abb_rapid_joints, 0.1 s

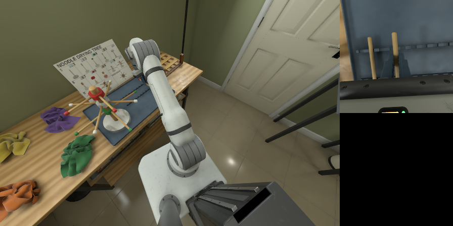R joints 1 55 66 -8 79 -19, 676 -40 63, -32 -12 -94, -36 93 0, 9. Torso joints 505. Base. Camera -14 116 674, 48 -26 -84, -47 -88 0
MoveAbsJ [1.0,54.6,65.6,-7.6,78.5,-19.4], vmax, fine, tool0;
g_MoveTo 9.2;
Set_torso [505.0];
Set_base [0.0,0.0,0.0];

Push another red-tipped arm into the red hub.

MoveAbsJ [-2.1,49.3,67.1,-6.2,82.4,-16.5], vmax, fine, tool0;
g_MoveTo 6.6;
Set_base [0.1,0.0,0.0];
